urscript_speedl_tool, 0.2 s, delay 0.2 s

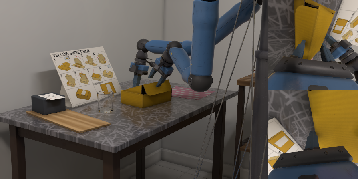R 10 447 2165, -18 98 -6, 73 10 -68, 0. L 110 393 2063, -38 79 48, -60 -61 52, 54. Base. Camera 1271, 0 21 98, 100 -1 0

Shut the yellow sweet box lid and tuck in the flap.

speedl(in_tool([0.000, 0.000, 0.000, 0.00, 0.00, 0.00]), a=5) # right
rq_move(255) # right
speedl(in_tool([0.001, 0.004, -0.003, 0.00, 0.00, 0.00]), a=5) # left
rq_move(110) # left
set_base([0.000, 0.000, 0.00])
